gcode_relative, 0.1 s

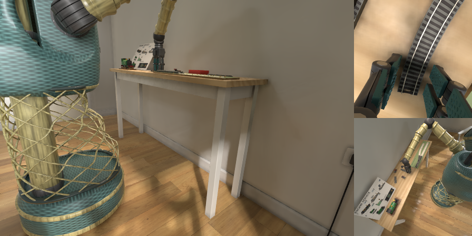R 661 105 829, -1 0 -100, 16 -99 0, 44. Base. Camera -78 -1081 855, 59 75 -29, 79 -61 4

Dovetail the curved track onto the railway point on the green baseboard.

G91 G1 X0.2 Y-0.7 Z-1.2
